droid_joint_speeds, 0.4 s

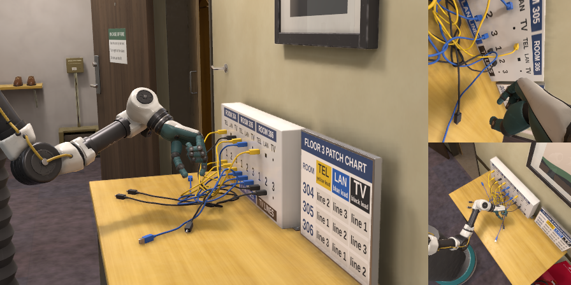R joints 17 16 92 -30 -86 9, 458 -467 141, -29 -54 -79, 88 -47 0, 16, tips 15 25 125, 15 69 125, 7 44 74, -10 41 66, -22 39 60. Torso joints 444. Base. Camera -504 -1539 496, 68 71 -19, 72 -70 -2

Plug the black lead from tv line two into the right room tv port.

[0.17, -0.05, -0.46, -0.23, -0.20, 0.56, 0.83, 0.000, 0.000, 0.000, 0.000, 0.000, 0.000, 0.000, 0.000, 0.000, 0.000, 0.000, 0.000, 0.000, 0.000, 0.000, 0.000, 0.000, 0.000, 0.000]
